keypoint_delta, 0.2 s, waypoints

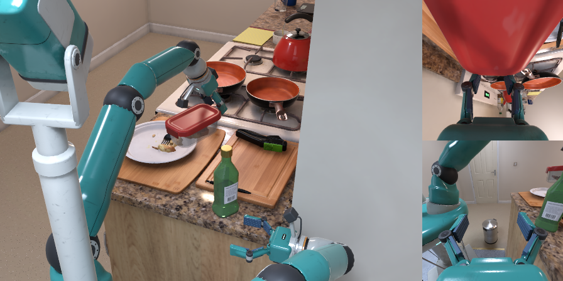R 61 819 858, -94 1 35, 35 0 94, 94. L 13 736 1332, 34 88 33, -70 0 71, 48. Camera 938, 0 54 84, 100 0 0

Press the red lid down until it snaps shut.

R500500500500500499500499499 L547530502485499499485499528
